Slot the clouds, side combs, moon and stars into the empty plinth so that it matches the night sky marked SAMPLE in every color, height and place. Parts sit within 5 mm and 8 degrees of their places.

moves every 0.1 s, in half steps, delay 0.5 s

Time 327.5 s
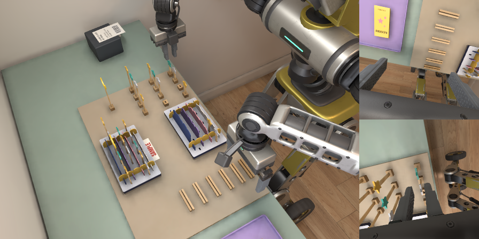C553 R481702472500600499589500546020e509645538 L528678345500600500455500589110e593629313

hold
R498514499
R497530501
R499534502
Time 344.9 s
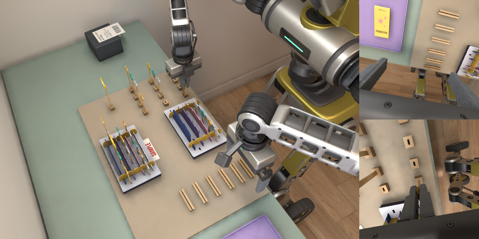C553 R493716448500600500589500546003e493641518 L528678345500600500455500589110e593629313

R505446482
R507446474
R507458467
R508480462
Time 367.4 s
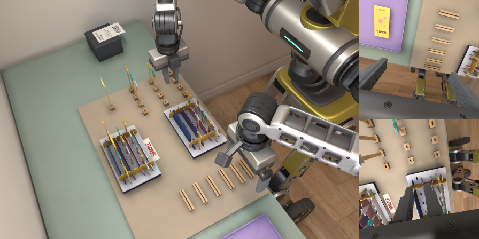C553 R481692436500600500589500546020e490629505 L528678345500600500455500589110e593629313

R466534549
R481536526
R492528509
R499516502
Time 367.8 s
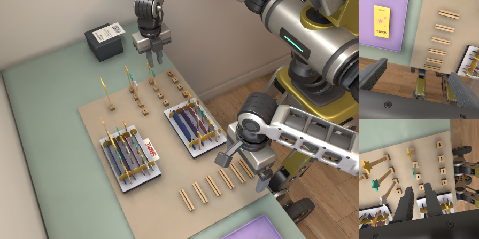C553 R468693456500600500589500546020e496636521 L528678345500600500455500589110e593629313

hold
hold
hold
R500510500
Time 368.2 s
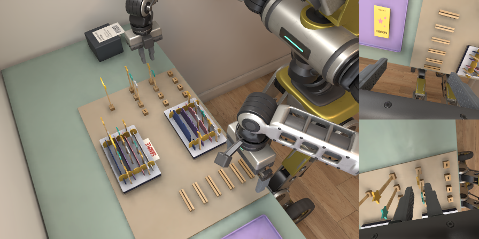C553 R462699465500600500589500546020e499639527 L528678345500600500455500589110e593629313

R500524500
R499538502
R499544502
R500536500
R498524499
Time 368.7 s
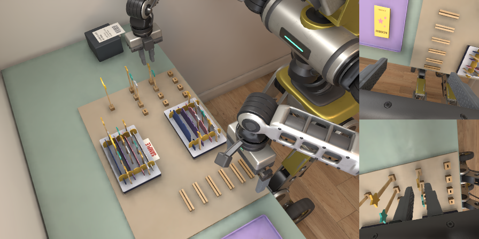C553 R462701465500600500589500546020e499640527 L528678345500600500455500589110e593629313

R500514500
R500506500
hold
R500500500500500500480
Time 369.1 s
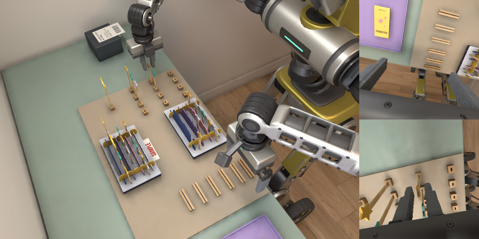C553 R462709466500600500589500546020e498642527 L528678345500600500455500589110e593629313

hold
hold
hold
R500498500
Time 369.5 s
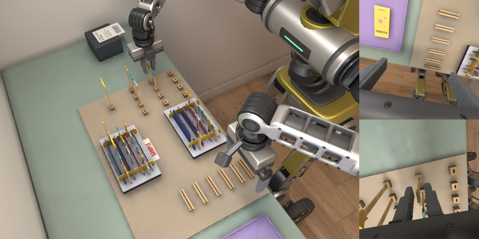C553 R462711465500600500589500546020e498643526 L528678345500600500455500589110e593629313

R500486500
R501470498
R513452494
R528438487
R544438469e502474497
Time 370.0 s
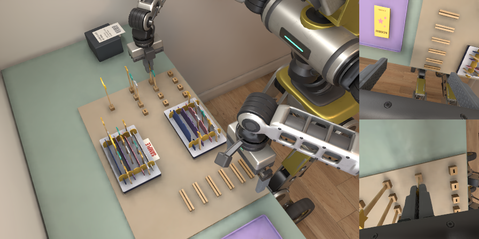C553 R462711465500600500589500546003e498643526 L528678345500600500455500589110e593629313

R559448450e493466481
R562468430
R557486415
R554498409
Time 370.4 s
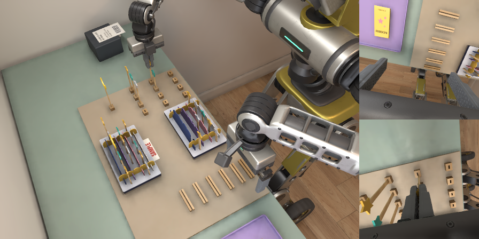C553 R463703465500600500589500546003e499642527 L528678345500600500455500589110e593629313

R554500409
R553500410e472472418
R551500409e477472414
R550502411e481478412
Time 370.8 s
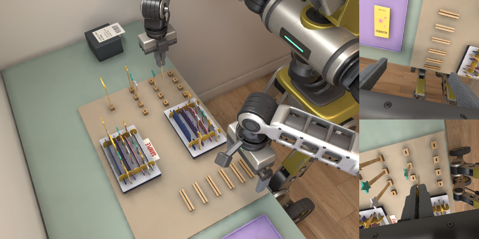C553 R475694453499600501589500546003e497635523 L528678345500600500455500589110e593629313

R550504415e486484410
R541508429498498499500
R529518447
R517534470
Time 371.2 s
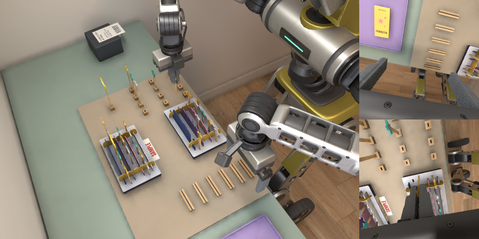C553 R487694433499600501589500546003e490630506 L528678345500600500455500589110e593629313

R507544490
R500540500
R499528502
R500514500
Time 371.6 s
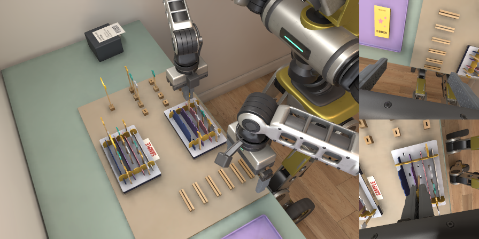C553 R497695416500600501589500546003e487626488 L528678345500600500455500589110e593629313

hold
hold
R500504500
R500508500
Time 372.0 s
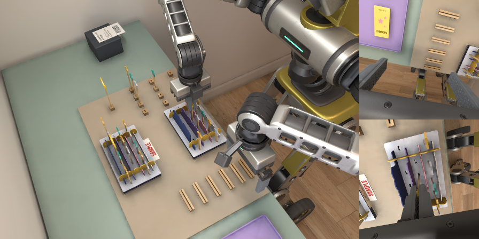C553 R498704414500600500588500547003e485629482 L528678345500600500455500589110e593629313

R500510500
R500508500
R503504502
R505500503
R498500499
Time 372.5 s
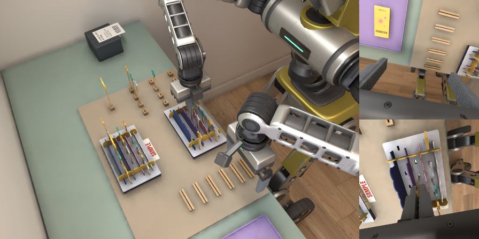C553 R498705414500600500588500547003e485630482 L528678345500600500455500589110e593629313

R491500496
R495502497
R500502500
R503502502
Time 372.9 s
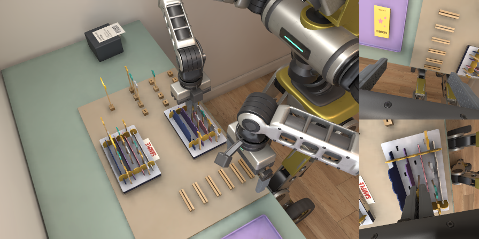C553 R498707414500600500589500547003e485631482 L528678345500600500455500589110e593629313

hold
R500500500
hold
hold
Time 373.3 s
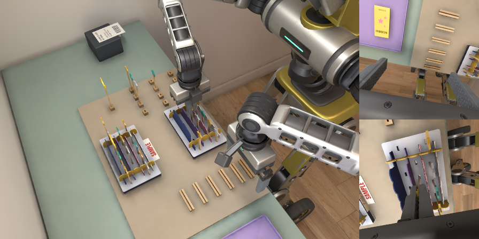C553 R498707414501600500589499547003e485632482 L528678345500600500455500589110e593629313

R500506500
R500510500
R500510500
R500506500
hold
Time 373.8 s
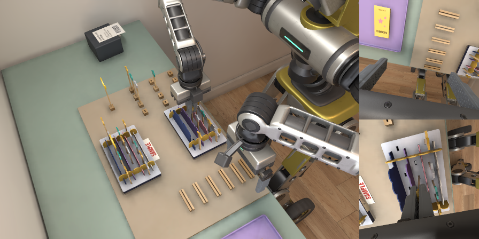C553 R498707414500600500588500547003e485632482 L528678345500600500455500589110e593629313

R500500500500500500510
R500500500500500500505
hold
hold
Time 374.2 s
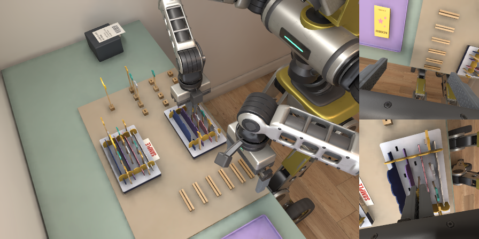C553 R498709414500600500588500547003e485632482 L528678345500600500455500589110e593629313

R500498500
R500488500
R500478500
R500470500e506480506
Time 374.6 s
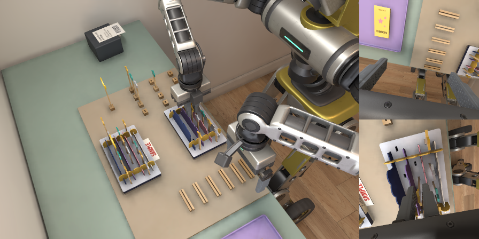C553 R498709414500600500589500547006e485633482 L528678345500600500455500589110e593629313

R500466500e507478504
R500462500
R499462502500500500514
R497466505
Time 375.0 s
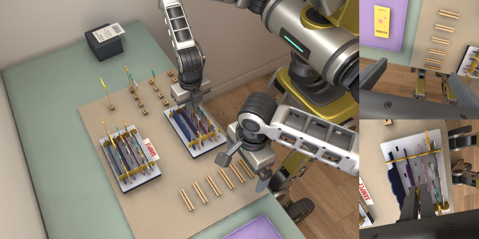C553 R498707414500600500588500547006e485632482 L528678345500600500455500589110e593629313

R492474512
R477484533
R458494554
R446498572
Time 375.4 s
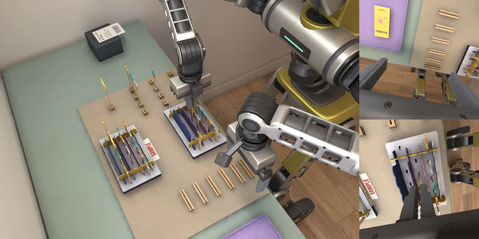C553 R498700414500600500588500547006e486628483 L528678345500600500455500589110e593629313

R439500584e515514584
R435500589e521516585
R434500588502502501500e523520579
R435502586e524524570
